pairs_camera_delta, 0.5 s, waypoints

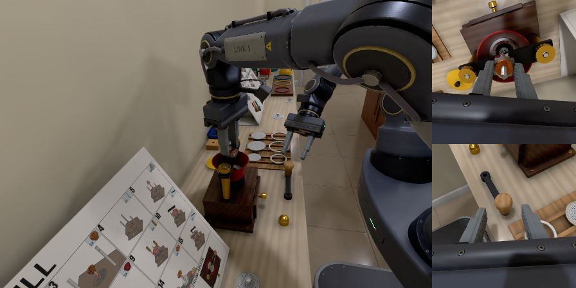R 239 27 746, -41 89 -18, -78 -25 57, 50. L 32 6 587, 9 86 50, -59 45 -67, 29. Base. Camera 1285, -9 -86 -50

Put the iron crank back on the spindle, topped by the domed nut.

R: position x=+0 y=+0 z=-1 | L: position x=+2 y=-24 z=-19 rotation rx=-0.8 ry=-3.5 rz=-2.2 grip=+13 | base forward=+0 left=+0 turn_left=+0.0
